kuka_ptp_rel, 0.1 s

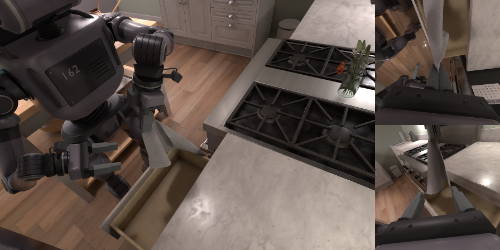R joints -1 26 5 135 -110 70 -27, 398 -162 1031, 54 76 -37, 81 -59 -1, 68. L joints 91 -7 -60 51 89 -103 -55, 483 -74 1128, -14 -31 -94, 90 -43 0, 6. Torso joints 419. Camera 833 -293 1537, -45 50 -74, 83 55 -13

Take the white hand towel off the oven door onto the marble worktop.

R: PTP_REL {A1 -0.08, A2 -0.29, A3 -0.39, A4 -0.21, A5 -0.73, A6 -0.54, A7 -0.56}
L: GRIP(0.0)
